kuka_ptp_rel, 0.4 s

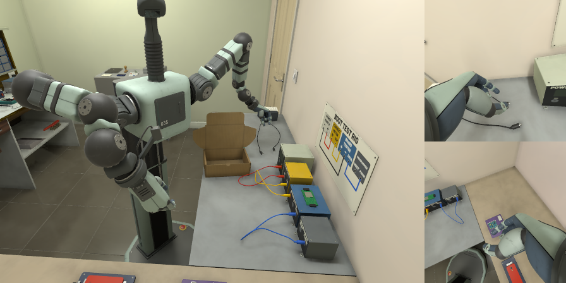R joints 150 50 30 87 53 -52 -18, 483 -298 385, -37 65 -67, 81 -14 -57, 13, tips 12 22 104, 12 59 105, 5 36 62, -8 34 56. L joints 165 48 -88 126 -49 23 -10, 232 571 191, 46 -16 -87, -30 -95 1, 13, tips 13 -21 104, 12 -58 105, 6 -36 62, -8 -34 55. Torso joints 807. Base. Camera 866 -567 788, -59 64 -49, 73 68 1

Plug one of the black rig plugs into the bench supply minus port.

R: PTP_REL {A1 0.19, A2 0.10, A3 -0.08, A4 0.07, A5 0.11, A6 -0.03, A7 -0.10}
L: PTP_REL {A1 -16.03, A2 19.65, A3 5.09, A4 -18.82, A5 -15.98, A6 -5.94, A7 -10.31}
L: GRIP(13.7)
